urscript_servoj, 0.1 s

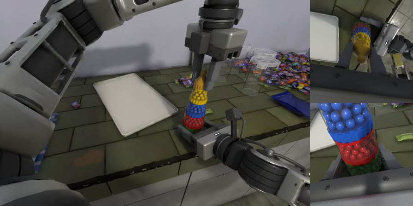R joints 67 25 -92 112 9 -33 -117, 433 129 26, 48 81 -32, 86 -51 0, 68. L joints 110 33 -84 94 108 -105 -142, 431 126 186, 0 0 -100, -44 -90 0, 35. Torso joints 239. Base. Head 34 38. Camera 111 49 355, 65 45 -61, 57 -83 0
servoj([1.1711, 0.4286, -1.5983, 1.9581, 0.1568, -0.5735, -2.0468]) # right
rq_move(97) # right
servoj([1.9201, 0.5738, -1.4686, 1.6412, 1.8919, -1.8335, -2.4712]) # left
rq_move(174) # left
set_torso([0.239])
set_base([0.000, 0.000, 0.0000])
set_head([0.6005, 0.6578])

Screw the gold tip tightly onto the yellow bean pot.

servoj([1.1787, 0.4311, -1.6037, 1.9556, 0.1668, -0.5596, -2.0514]) # right
rq_move(109) # right
servoj([1.9161, 0.5733, -1.4627, 1.6427, 1.8909, -1.8365, -2.5122]) # left
rq_move(184) # left
set_head([0.5985, 0.6573])
